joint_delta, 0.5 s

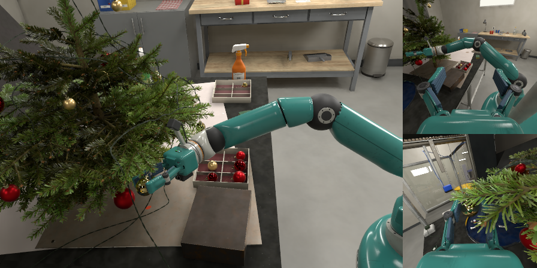R joints -3 50 62 93 52 73, 746 -20 1198, 56 83 9, 82 -52 -24, 38. L joints 12 -40 137 69 75 77, 252 100 1298, 40 -91 -7, -91 -40 -5, 96. Torso joints 543. Camera 520 467 1690, 15 -80 -58, -99 -13 -8

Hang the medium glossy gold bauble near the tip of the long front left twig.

R510518462482508525497
